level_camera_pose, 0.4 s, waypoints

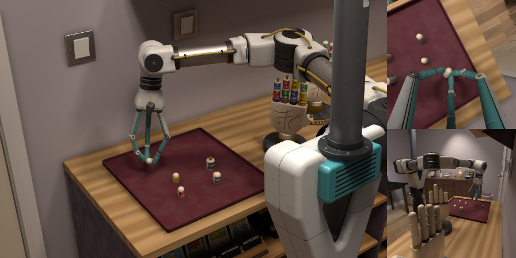R -138 810 1261, -8 97 -21, -91 1 42, 11, tips 0 -24 202, 6 2 199, -6 2 199. Base. Camera 873, 0 49 87, 100 1 0
R466702565492597479409501542011t500500500i500500500m500500500 B500500500

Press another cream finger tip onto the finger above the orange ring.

R470705566471571436409501541000t500507499i497494498m503496499
